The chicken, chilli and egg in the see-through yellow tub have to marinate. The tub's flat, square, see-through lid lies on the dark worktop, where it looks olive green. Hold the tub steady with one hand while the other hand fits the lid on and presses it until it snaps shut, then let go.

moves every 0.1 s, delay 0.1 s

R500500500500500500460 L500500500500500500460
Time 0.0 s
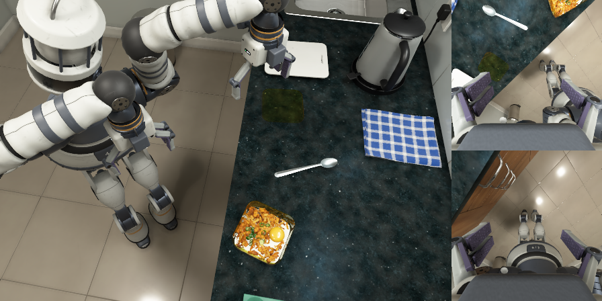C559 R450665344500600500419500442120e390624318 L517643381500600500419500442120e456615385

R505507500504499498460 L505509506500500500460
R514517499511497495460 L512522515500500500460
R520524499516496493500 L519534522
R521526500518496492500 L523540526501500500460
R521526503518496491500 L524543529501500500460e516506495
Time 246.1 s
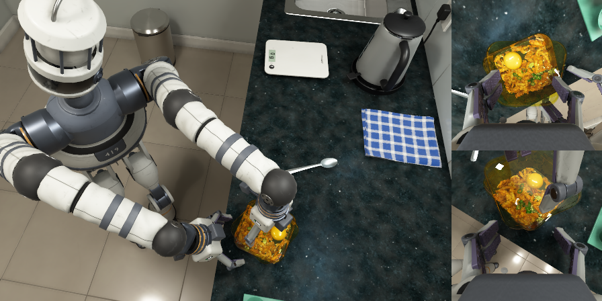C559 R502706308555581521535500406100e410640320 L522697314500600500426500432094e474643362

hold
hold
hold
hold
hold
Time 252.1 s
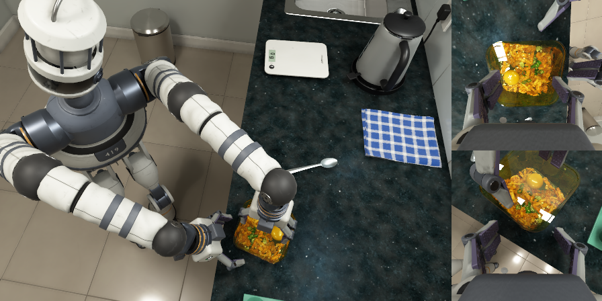C559 R502706308555581521535500406100e410640320 L522697314500600500406500534094e477640365

hold
hold
hold
hold
hold
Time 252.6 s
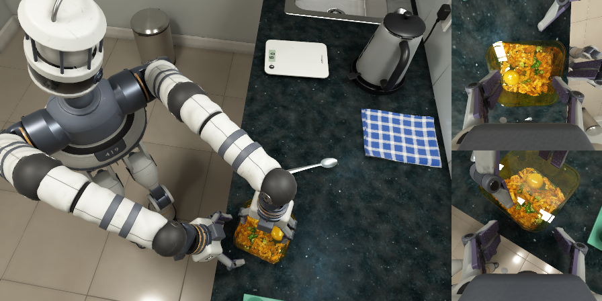C559 R502706308555581521535500406100e410640320 L522697314500600500406500534094e477640365

hold
hold
R509501503
R516502505
R516502505
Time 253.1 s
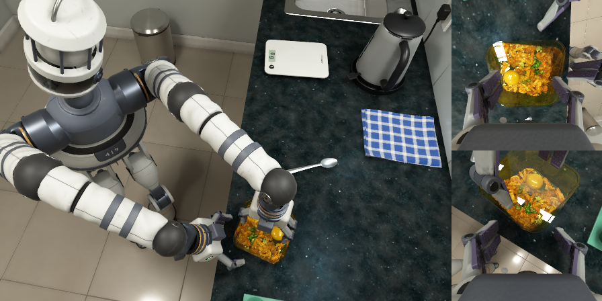C559 R504706309555581521536500407100e412643321 L522697314500600500406500534094e477640365

R510501503
R506500502
R504500501
hold
hold
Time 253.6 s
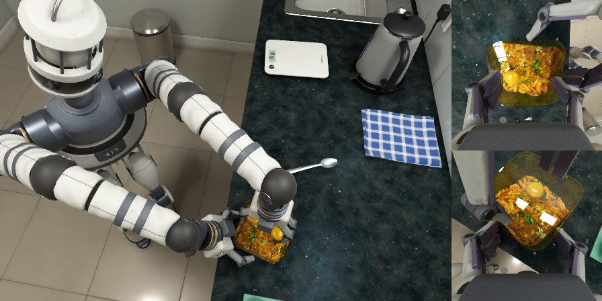C559 R508706310555581521536500407100e415646322 L522697314500600500406500534094e477640365

hold
hold
hold
R500499500
hold
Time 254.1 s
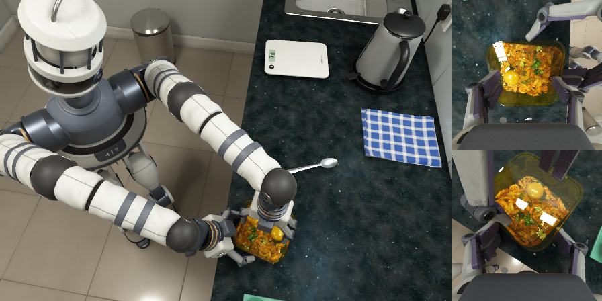C559 R508706310555581521535500406100e415646322 L522697314500600500406500534094e477640365

R500499500
hold
hold
hold
hold
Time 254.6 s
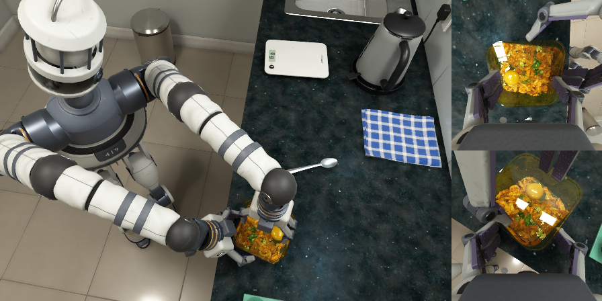C559 R508706310555581521535500406100e415645322 L522697314500600500406500534094e477640365

hold
hold
hold
hold
L501501500500502500500
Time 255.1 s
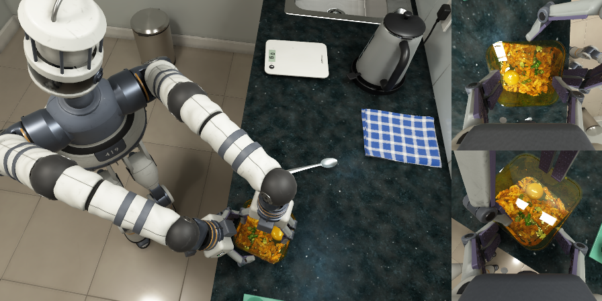C559 R508706310555581521535500406100e415645322 L522697314500600500406500534094e477640365

L502501500500504500500
L503501500500505500500
L503501500500506500500
L502501500
L501501500500502500500
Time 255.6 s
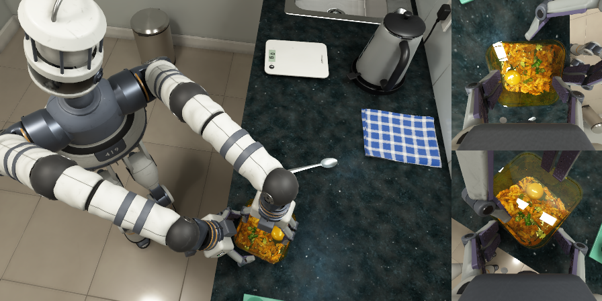C559 R508706310555581521535500406100e415645322 L523697314500600500409500542094e478641365

hold
hold
hold
hold
hold
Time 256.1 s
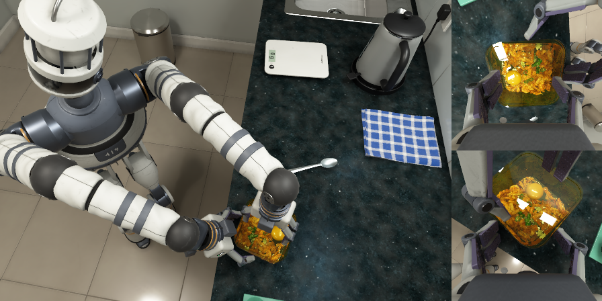C559 R508706310555581521535500406100e415645322 L523697314500600500409500542094e478641365

hold
hold
hold
hold
hold
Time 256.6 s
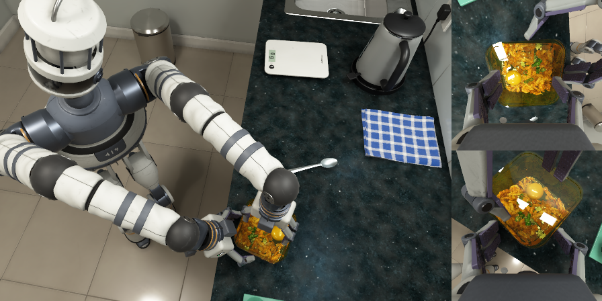C559 R508706310555581521535500406100e415645322 L523697314500600500409500542094e478641365

hold
hold
hold
hold
hold
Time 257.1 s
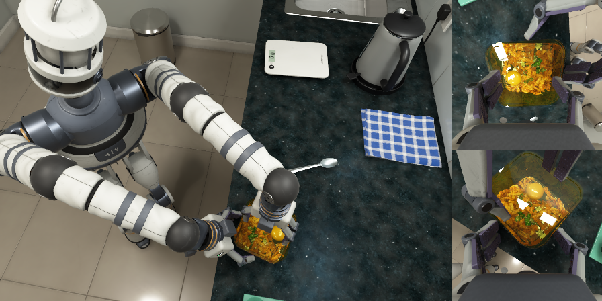C559 R508706310555581521535500406100e415645322 L523697314500600500409500542094e478641365

hold
hold
hold
hold
hold
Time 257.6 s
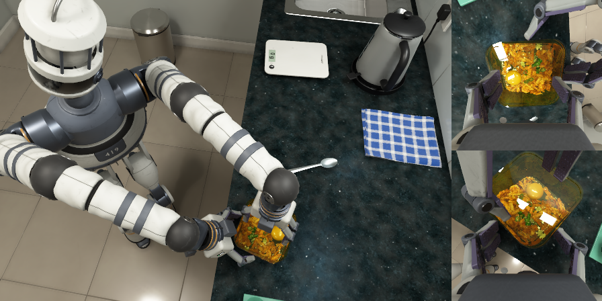C559 R508706310555581521535500406100e415645322 L523697314500600500409500542094e478641365

hold
hold
hold
hold
hold
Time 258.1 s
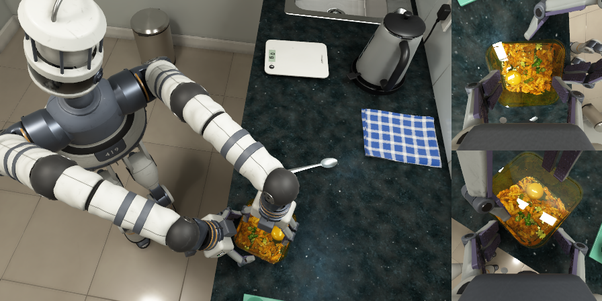C559 R508706310555581521535500406100e415645322 L523697314500600500409500542094e478641365

hold
hold
hold
hold
L500501500500501500500
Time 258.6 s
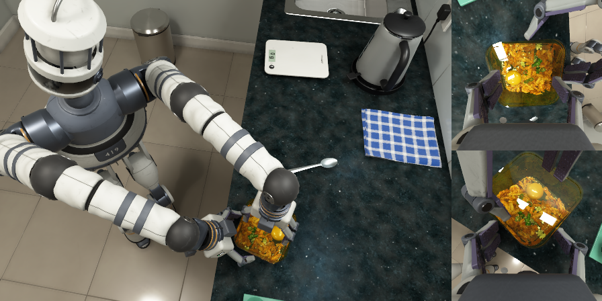C559 R508706310555581521535500406100e415645322 L523697314500600500409500542094e478641365

L500501500500502500500
L500501500500503500500
L501501500500503500500
L501501500500504500500
L501501500500504500500
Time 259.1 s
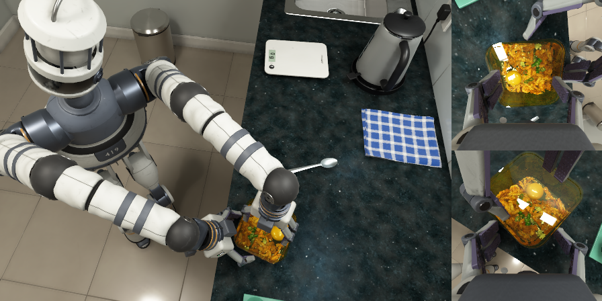C559 R508706310555581521535500406100e415645322 L523697314500600500411500546094e479641365

L500501500500503500500
L500501500500503500500
hold
hold
hold
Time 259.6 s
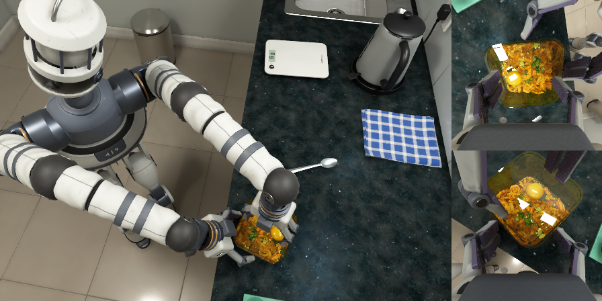C559 R508706310555581521535500406100e415645322 L523697315500600500413500550094e479641365

hold
hold
hold
hold
hold
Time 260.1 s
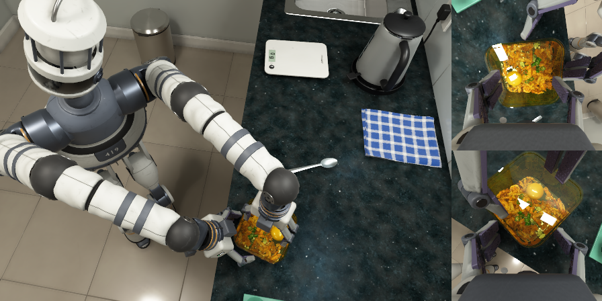C559 R508706310555581521535500406100e415645322 L523697315500600500413500550094e479641365

hold
hold
hold
hold
hold
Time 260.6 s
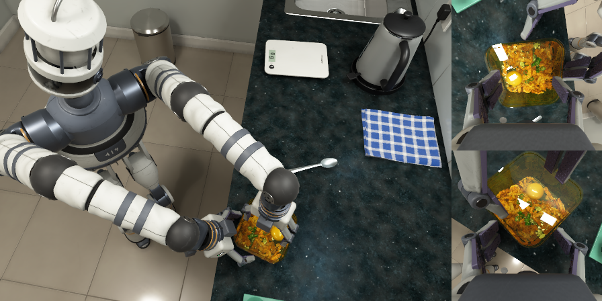C559 R508706310555581521535500406100e415645322 L523697315500600500413500550094e479641365

hold
hold
hold
hold
hold
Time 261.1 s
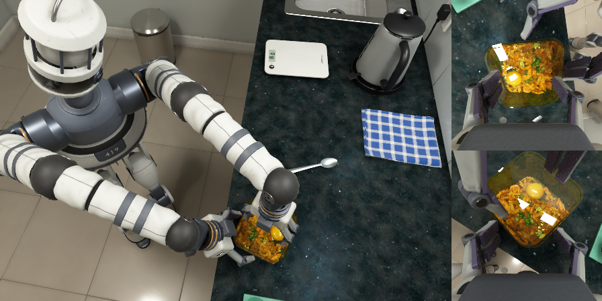C559 R508706310555581521535500406100e415645322 L523697315500600500413500550094e479641365

hold
hold
hold
hold
hold
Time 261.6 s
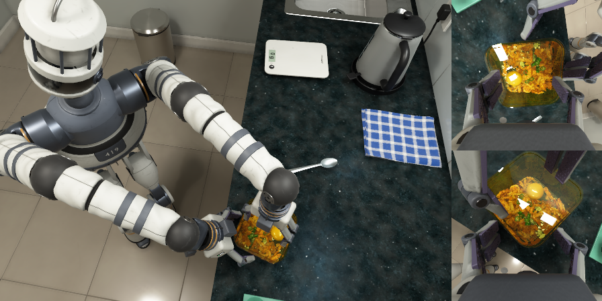C559 R508706310555581521535500406100e415645322 L523697315500600500413500550094e479641365

hold
hold
hold
hold
hold
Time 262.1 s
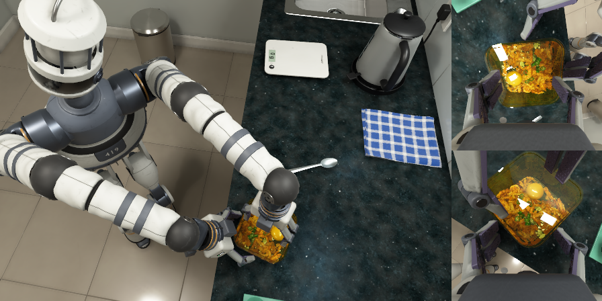C559 R508706310555581521535500406100e415645322 L523697315500600500413500550094e479641365

hold
hold
hold
hold
hold
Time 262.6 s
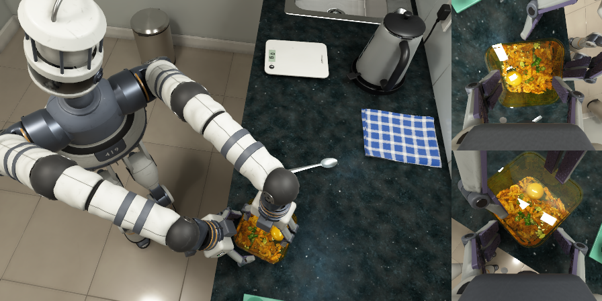C559 R508706310555581521535500406100e415645322 L523697315500600500413500550094e479641365

hold
hold
hold
hold
hold
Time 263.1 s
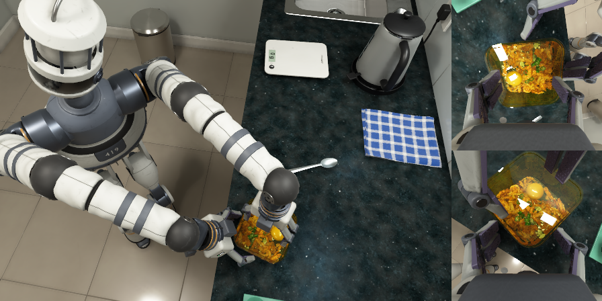C559 R508706310555581521535500406100e415645322 L523697315500600500413500550094e479641365

hold
hold
hold
hold
hold
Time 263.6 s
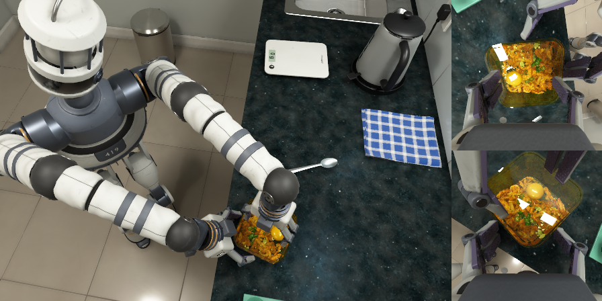C559 R508706310555581521535500406100e415645322 L523697315500600500413500550094e479641365

hold
hold
hold
hold
hold
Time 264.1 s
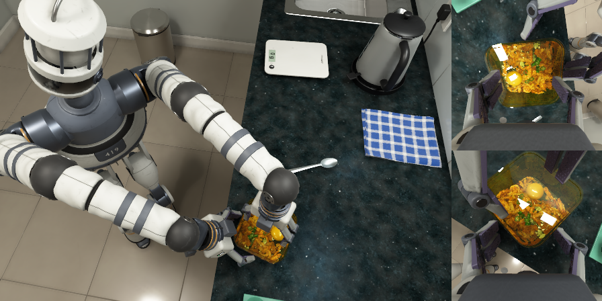C559 R508706310555581521535500406100e415645322 L523697315500600500413500550094e479641365

hold
hold
hold
hold
hold
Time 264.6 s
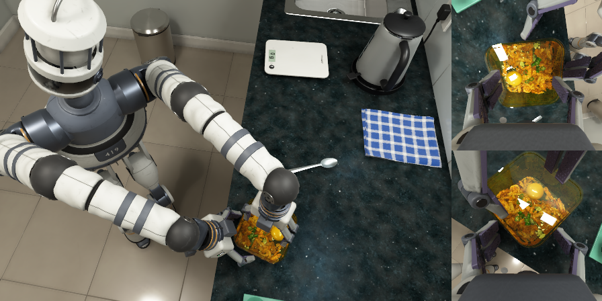C559 R508706310555581521535500406100e415645322 L523697315500600500413500550094e479641365

hold
L501501500500502500500
L501501500500504500500
L500501500500504500500
L500500500500504500500
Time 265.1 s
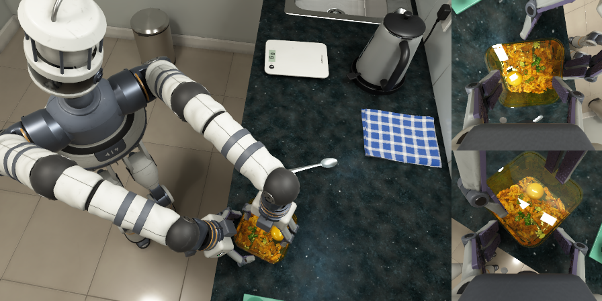C559 R508706310555581521535500406100e415645322 L523697315500600500415500553094e479641366

hold
L500501500
hold
hold
hold
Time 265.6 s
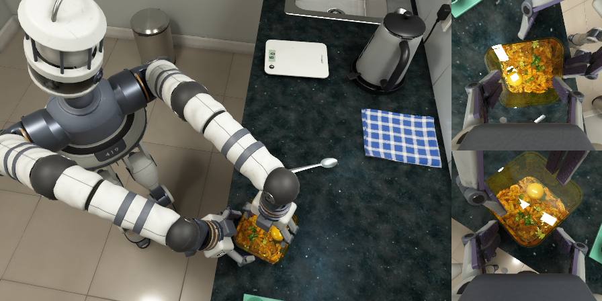C559 R508706310555581521535500406100e415645322 L523697315500600500417500555094e479641366

L500501499
hold
hold
hold
hold
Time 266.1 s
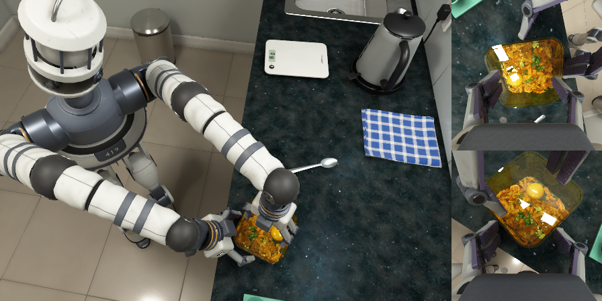C559 R508706310555581521535500406100e415645322 L523697315500600500417500555094e479641366

hold
hold
hold
hold
hold
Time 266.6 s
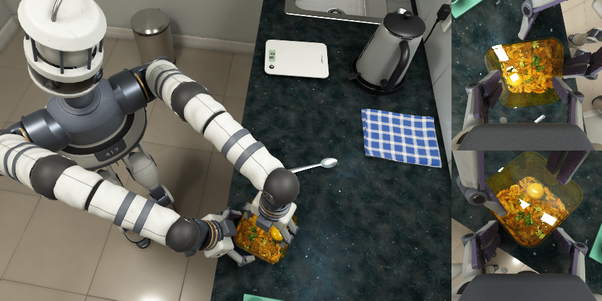C559 R508706310555581521535500406100e415645322 L523697315500600500417500555094e479641366

hold
hold
hold
hold
hold
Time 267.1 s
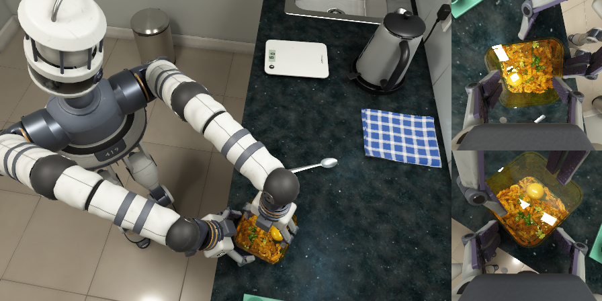C559 R508706310555581521535500406100e415645322 L523697315500600500417500555094e479641366

hold
hold
hold
hold
hold
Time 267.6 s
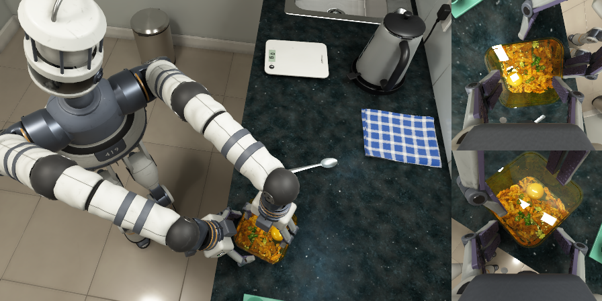C559 R508706310555581521535500406100e415645322 L523697315500600500417500555094e479641366

hold
hold
hold
hold
hold
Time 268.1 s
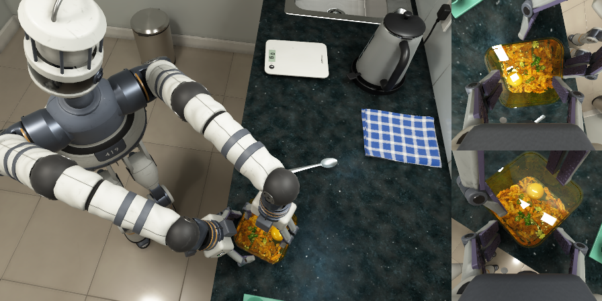C559 R508706310555581521535500406100e415645322 L523697315500600500417500555094e479641366

hold
hold
hold
hold
hold
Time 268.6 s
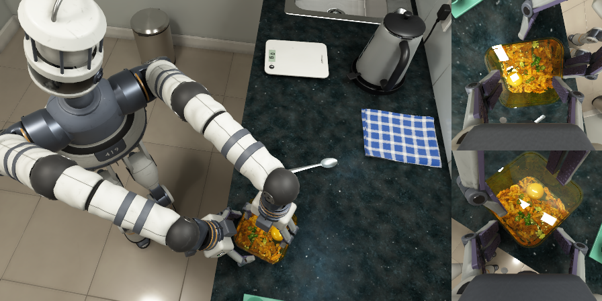C559 R508706310555581521535500406100e415645322 L523697315500600500417500555094e479641366

hold
hold
hold
hold
hold
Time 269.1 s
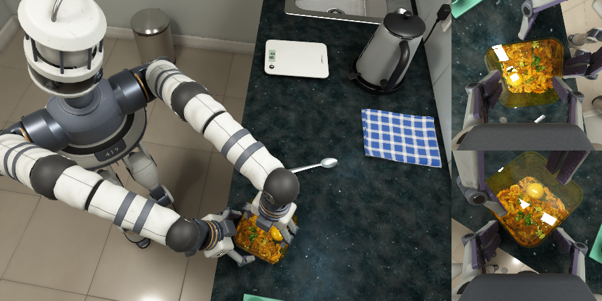C559 R508706310555581521535500406100e415645322 L523697315500600500417500555094e479641366

hold
hold
hold
hold
hold
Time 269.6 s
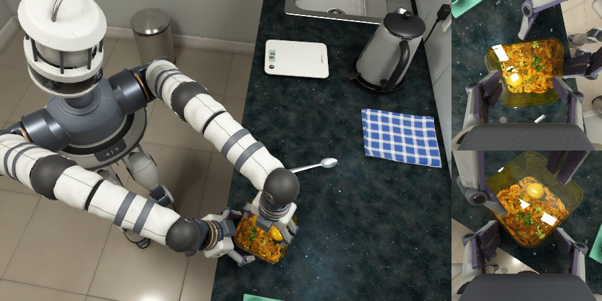C559 R508706310555581521535500406100e415645322 L523697315500600500417500555094e479641366

hold
hold
hold
hold
hold
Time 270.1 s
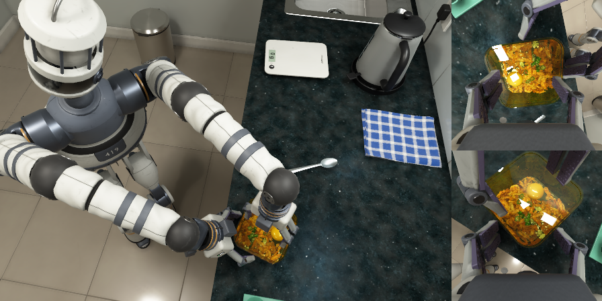C559 R508706310555581521535500406100e415645322 L523697315500600500417500555094e479641366

hold
hold
hold
hold
L500502500
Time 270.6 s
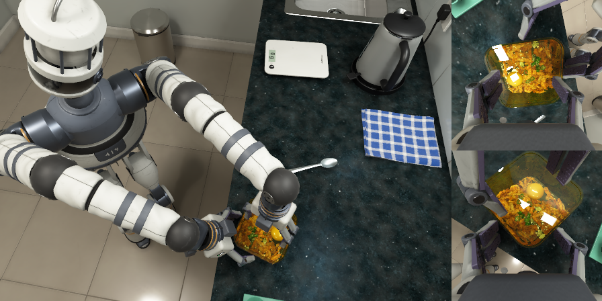C559 R508706310555581521535500406100e415645322 L523697315500600500417500555094e479641366

hold
hold
L500502500500501500500
L500502500500502500500
L500502500500503500500
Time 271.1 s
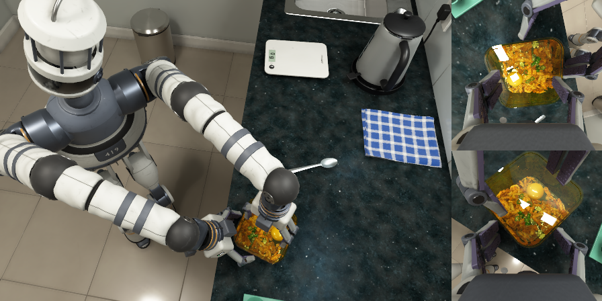C559 R508706310555581521535500406100e415645322 L523697315500600500417500556095e479641366

L500502499500503500500
hold
hold
L501502500
hold
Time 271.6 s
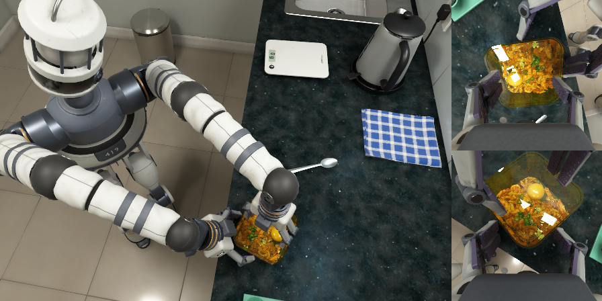C559 R508706310555581521535500406100e415645322 L523697314500600500418500558095e479641366

hold
hold
hold
hold
hold
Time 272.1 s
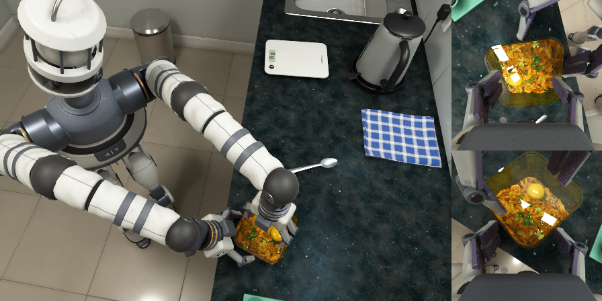C559 R508706310555581521535500406100e415645322 L523697314500600500418500558095e479641366

hold
hold
hold
hold
hold
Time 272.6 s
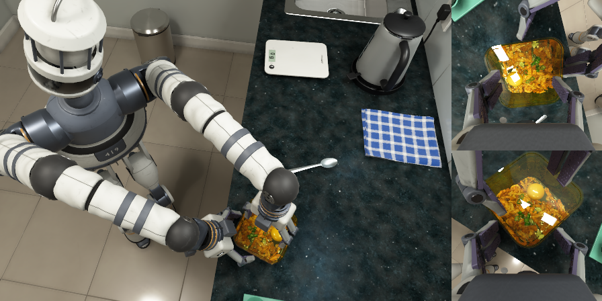C559 R508706310555581521535500406100e415645322 L523697314500600500419500558095e479641366

hold
hold
hold
hold
hold
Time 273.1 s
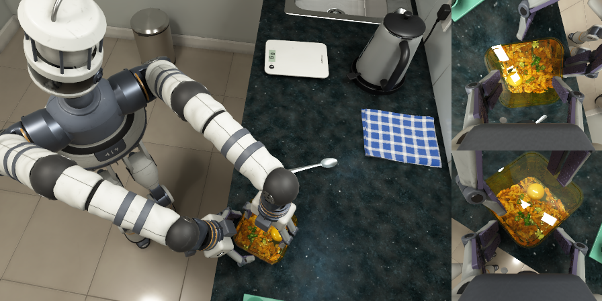C559 R508706310555581521535500406100e415645322 L523697314500600500419500558095e479641366

hold
hold
hold
hold
hold
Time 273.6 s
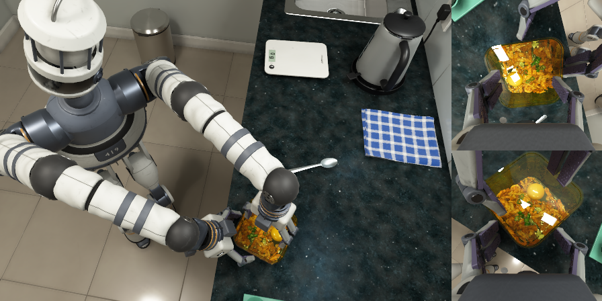C559 R508706310555581521535500406100e415645322 L523697314500600500419500558095e479641366

hold
hold
hold
hold
hold
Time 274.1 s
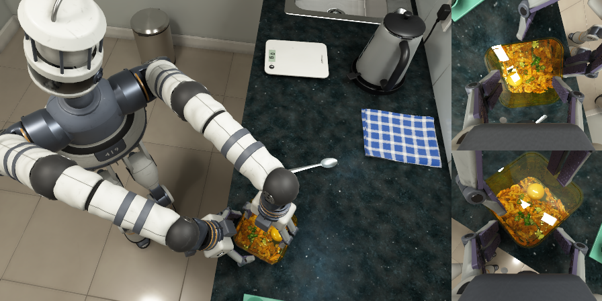C559 R508706310555581521535500406100e415645322 L523697314500600500419500558095e479641366

hold
hold
hold
hold
hold
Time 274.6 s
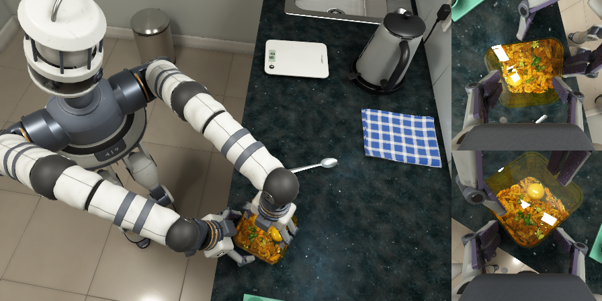C559 R508706310555581521535500406100e415645322 L523697314500600500419500558095e479641366

hold
hold
hold
hold
hold
